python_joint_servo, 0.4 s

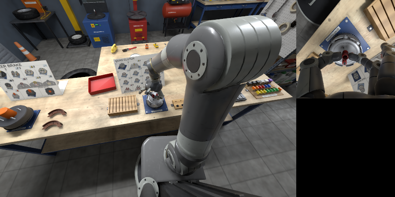R joints -15 10 -2 124 -14 54 -54, 466 96 128, 0 0 -100, 61 79 0, 15, tips 0 -21 158, 30 106 171, 0 17 160, -30 106 171. Torso joints 747. Camera 12 154 745, 58 -2 -82, -4 -100 0
arm.servo_j([-0.258, 0.174, -0.027, 2.157, -0.249, 0.948, -0.936])
arm.gripper.move(0.015)
arm.move_thumb(0.000, -0.021, 0.158)
arm.move_index(0.030, 0.106, 0.171)
arm.move_middle(0.000, 0.017, 0.160)
arm.move_ring(-0.030, 0.106, 0.171)
torso.move(0.747)

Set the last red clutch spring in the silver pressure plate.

arm.servo_j([-0.254, 0.181, -0.026, 2.160, -0.236, 0.934, -0.942])
arm.gripper.move(0.001)
arm.move_thumb(0.000, -0.019, 0.157)
arm.move_index(0.030, 0.105, 0.171)
arm.move_middle(0.000, 0.013, 0.158)
arm.move_ring(-0.030, 0.106, 0.170)
